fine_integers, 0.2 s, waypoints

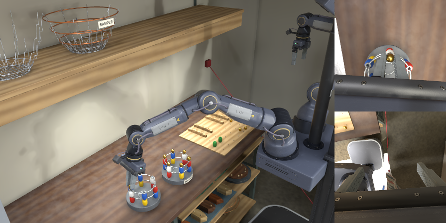R 279 -375 378, 0 0 -100, 0 -100 0, 110. L 396 768 125, 0 23 -97, 100 -2 0, 16. Base. Camera -429 1287 993, 65 -59 -48, -69 -73 -4
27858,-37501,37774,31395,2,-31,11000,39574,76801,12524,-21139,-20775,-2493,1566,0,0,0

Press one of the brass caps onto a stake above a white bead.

27834,-37539,37767,31395,4,-20,11000,39574,76800,11356,-21137,-20772,-2525,4,0,5,0
